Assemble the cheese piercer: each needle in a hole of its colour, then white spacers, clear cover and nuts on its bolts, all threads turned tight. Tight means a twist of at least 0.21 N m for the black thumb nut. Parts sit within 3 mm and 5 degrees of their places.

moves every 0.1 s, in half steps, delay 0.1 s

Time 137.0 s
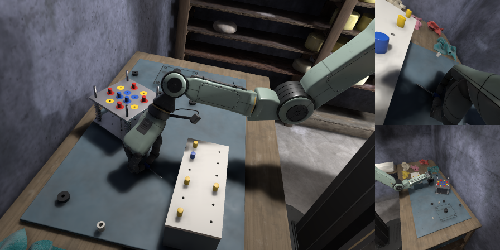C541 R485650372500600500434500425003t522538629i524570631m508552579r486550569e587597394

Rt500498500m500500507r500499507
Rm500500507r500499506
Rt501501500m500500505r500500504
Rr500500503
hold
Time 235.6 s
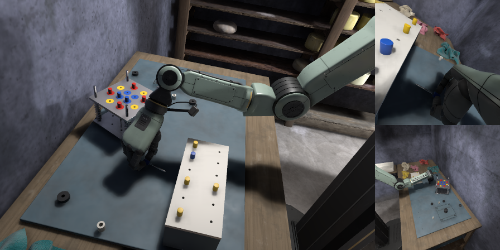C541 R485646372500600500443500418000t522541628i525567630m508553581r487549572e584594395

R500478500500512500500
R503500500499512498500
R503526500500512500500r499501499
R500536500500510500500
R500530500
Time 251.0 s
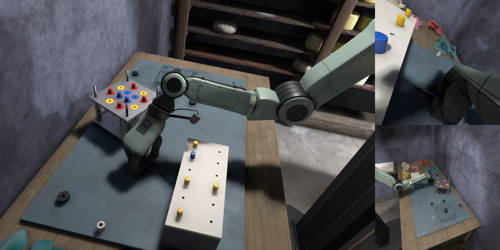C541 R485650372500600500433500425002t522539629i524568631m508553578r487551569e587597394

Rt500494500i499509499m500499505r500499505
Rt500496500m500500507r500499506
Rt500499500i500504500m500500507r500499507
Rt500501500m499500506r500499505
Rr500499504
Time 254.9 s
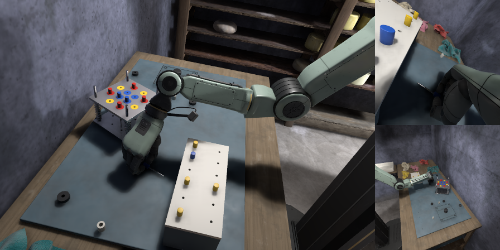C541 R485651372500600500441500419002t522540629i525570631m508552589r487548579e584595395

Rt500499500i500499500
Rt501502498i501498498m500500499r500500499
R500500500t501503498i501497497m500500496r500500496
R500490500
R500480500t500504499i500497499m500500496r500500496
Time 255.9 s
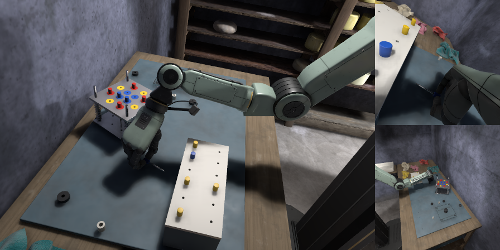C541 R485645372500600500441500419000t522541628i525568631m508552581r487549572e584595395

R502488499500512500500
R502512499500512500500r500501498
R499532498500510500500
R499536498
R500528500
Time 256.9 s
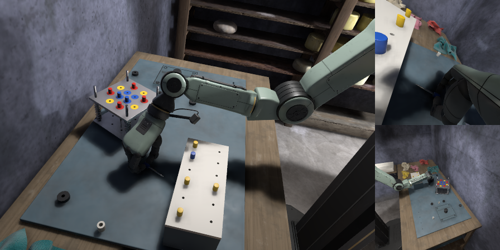C541 R485651372500600500433500425000t522541628i525567631m508553578r487551569e587597394

hold
Ri500497498
Rt500501500i500499500
Rt500499500i500501500
hold
Rt500499500i500501500
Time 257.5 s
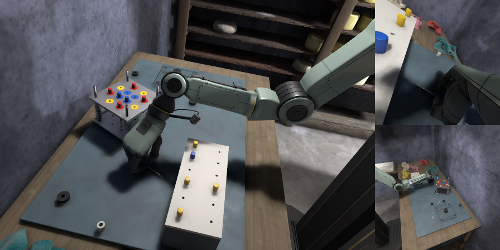C541 R485651372500600500433500425001t522540629i525568632m508553578r487551569e587597394

Rt500499500i500501500
Rt500497500i500503500
Rt500494500i499508499m500499503r500499503
Rm500499507r500499506
Rt500498500m500500507r500498507
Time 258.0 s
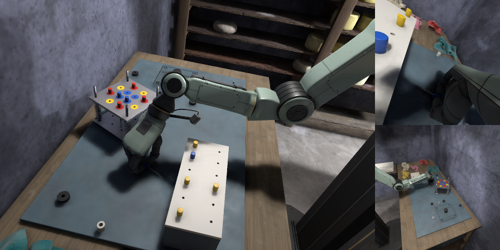C541 R485651372500600500433500425007t522537629i524573631m508553579r487550570e587597394

Rt500501500m500500507r500499506
Rr500499504
Rm500500503r500500503
hold
Rm500500501
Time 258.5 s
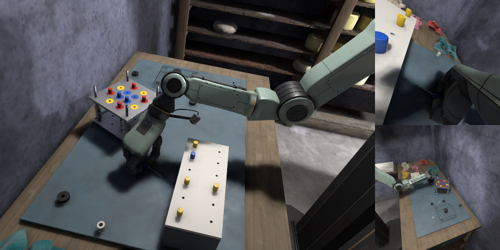C541 R485651372500600500433500425010t522535629i524577631m508552589r487548579e587597394

hold
R500496500
R500484500
R500472500
R500460500
R500452500
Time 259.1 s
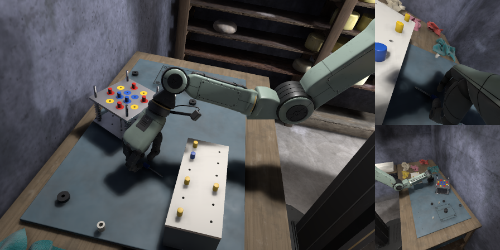C541 R485646372500600500433500425010t522535629i524577631m508552589r487548579e587597394

R500456500
R500466500
R500480500
hold
hold
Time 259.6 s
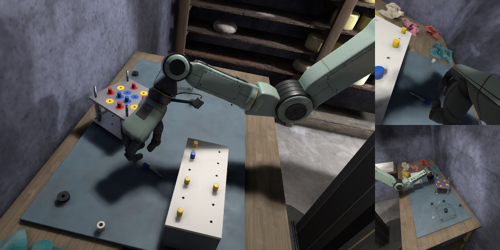C541 R485637372500600500433500425010t522535629i524577631m508552589r487548579e586596394

hold
R500516500500496500500t501499500i500501500
R498530501500492500500
R500538503500488500500
R500540503500488500500
R498538501
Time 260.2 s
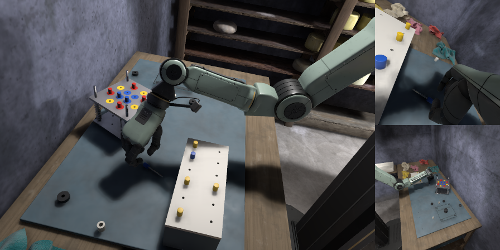C541 R485643372500600500438500422011t523535629i524578631m508552589r487548579e585595395

R500532500500498500500
R502524499
R502518499
R500510500
hold
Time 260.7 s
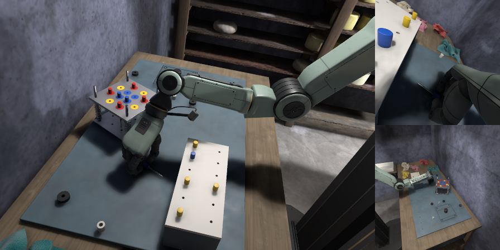C541 R485651372500600500440501420011t523535629i524578631m508552589r487548579e584595395

hold
hold
Rt500503500i500497500
Rt500505500i500495500
Ri500495500
Ri501495500
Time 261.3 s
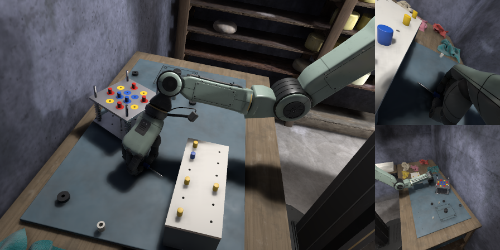C541 R485651372500600500440500420006t523538629i524574631m508552589r487548579e584595395

Ri501495500
Rt500501500i501495500
Rt499502500i500495500
Rt500504500i499500500
Rt500501499i500499499
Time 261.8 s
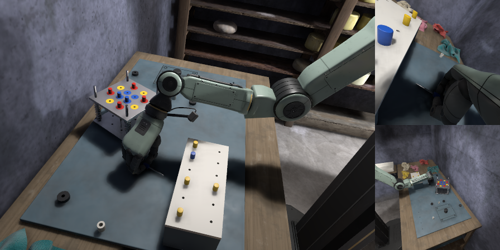C541 R485651372500600500440500420001t522540629i525568631m508552589r487548579e584595395

Rt501502498i501497498m500500497r500500497
R500496500m500500496r500500496
R500486500t500503499i500495498m500500496
R500480500m500500496r500500497
R500478500m500500496r500500497
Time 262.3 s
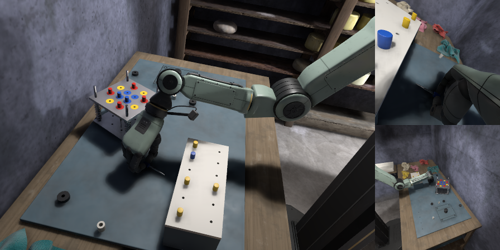C541 R485649372500600500440500420000t522541628i525567630m508552585r487548576e584595395

R500474500m500500496r500500497
R500468500500502500500t501504499m500500496r500501497
R500470500500506500500
R502480499499510498500m500501498r500501498
R502500499499510498500
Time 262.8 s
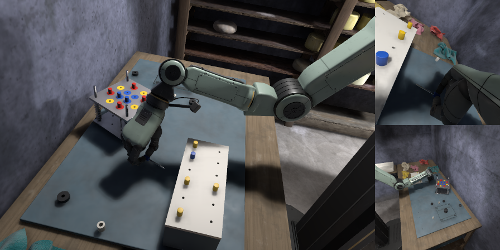C541 R485642372500600500438500422000t522541629i525567631m508553579r487549571e585595395

R500524500500508500500m500501499r499501498
R500536500500506500500
R502530499
R502524499
R500520500
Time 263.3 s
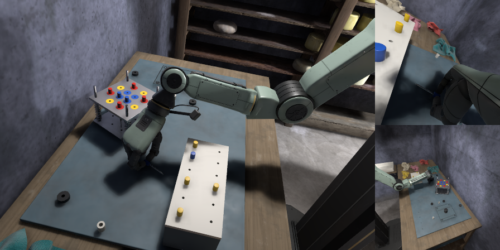C541 R485648372501600500433500425000t522541629i525567631m508554578r486550569e587596394

R500514500
R500506500
R500502500
hold
hold
Rt500502499i500498499
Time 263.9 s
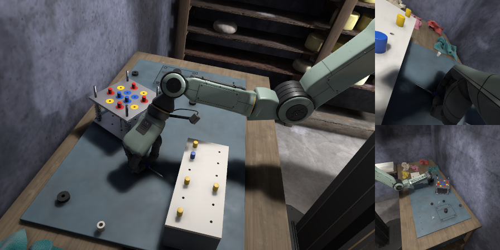C541 R485651372501600500433500425000t522541629i525567631m508554578r486550569e587597394

Rt500501500i500499500
Rt500499500i500501500
Rt500499500
Rt500499500i500501500
Rt500498500i500501500
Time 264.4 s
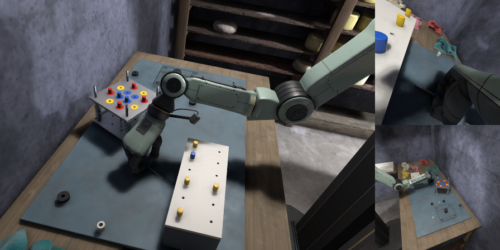C541 R485651372500600500433500425002t522539629i524568631m508554578r486550569e587597394

Rt500495500i499505500m500500501r500500501
Rt500494500i499508499m500499506r500499505
Rt500497500m500499508r501498507
Rt500501500m500499508r501499507
Rt500501500m500500505r500499505
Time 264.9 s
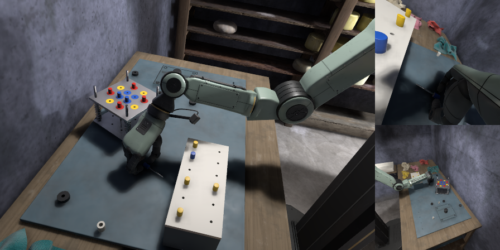C541 R485651372500600500433500425011t522534629i523576630m508552585r486549575e587597394

Rt500501500r500500503
Rm500500502r500500502
hold
R500498500
hold
R500492500
R500478500
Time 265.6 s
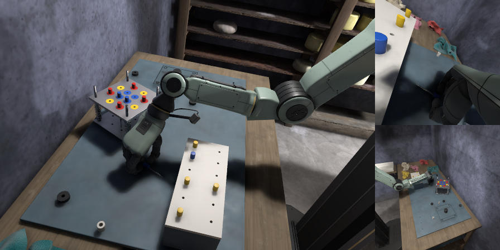C541 R485650372500600500433500425010t522536629i523577630m508552589r487549579e587597394

R500464500
R500456500
R500454500
R500460500
R500472500500500500500
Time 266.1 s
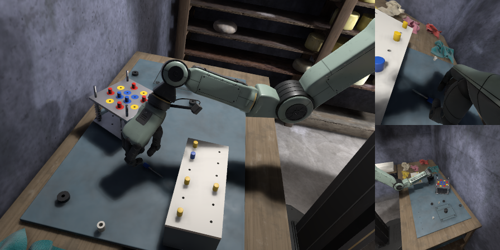C541 R485641372500600500433500425010t522536629i523577630m508552589r487549579e586596394

R500488500
hold
hold
R500514500500496500500t500499500i500501501
R500530500500492500500
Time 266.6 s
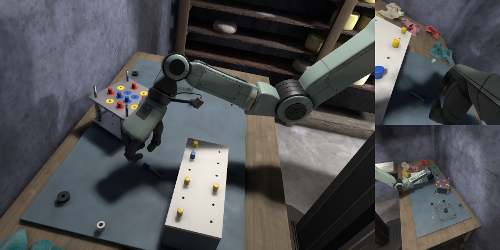C541 R485637372500600500433500425010t522536629i523577630m508552589r487549579e586596394

R500540500500490500500i500501500
R500542503500490500500
R500538503
R500532500
R502524499
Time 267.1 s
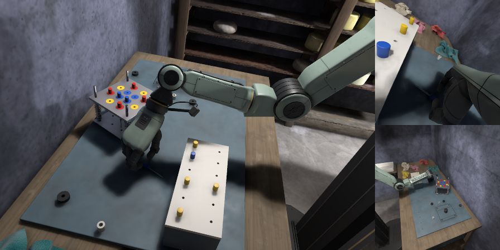C541 R485647372501600500439500421011t522535629i523578630m508552589r487549579e585595395

R502516499
R500508500
hold
hold
hold
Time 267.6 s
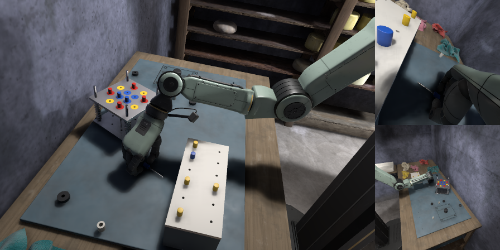C541 R485651372500600500439500421011t522535629i523578630m508552589r487549579e585595395

Rt500504500i500497500
Rt500505500i500495500
hold
Ri500495500
Ri501495500
Rt500501500i501495500
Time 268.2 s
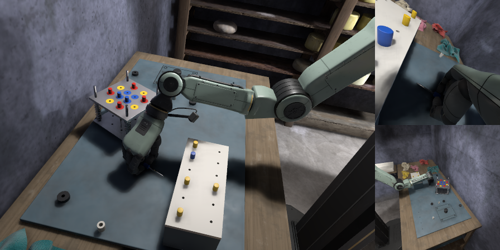C541 R485651372500600500439500421003t522540629i524572631m508552589r487549579e585595395

Rt500503500i501495500
Rt500504500i499500500
Rt500501499i500499499
Rt501502498i501497498m500500496r500500497
R500496500i501496498
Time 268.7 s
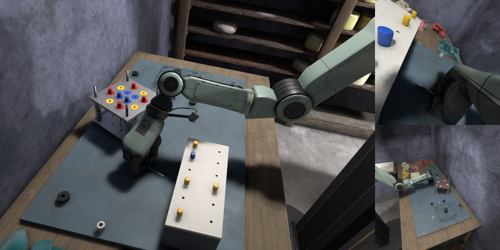C541 R485651372500600500439500421001t522541629i524569631m508552589r487549579e585595395

R500486500t501503498i501496498m500500496r500500496
R500480500m500500496r500500497
R500478500m500500496r500500497
R500474500t500503499m500500496r500500497
R500468500m500500496r500501497
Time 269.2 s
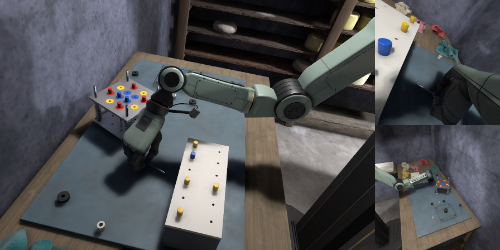C541 R485647372500600500439500421000t523541628i525568630m508552582r487549574e585595395

R498470501500504500500
R500478500500510500500m500501498r500501498
R502500499500510500500
R500524497500508500500r500501498
R499536498
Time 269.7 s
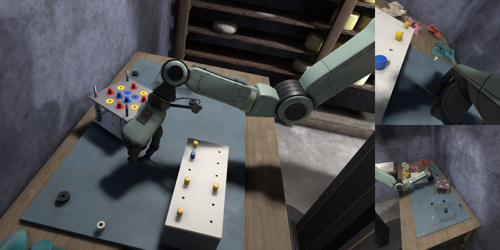C541 R485643372500600500434500425000t522542628i525568630m508553578r487550570e586596394

R500532500
R500524500
R500520500
R502514499
hold
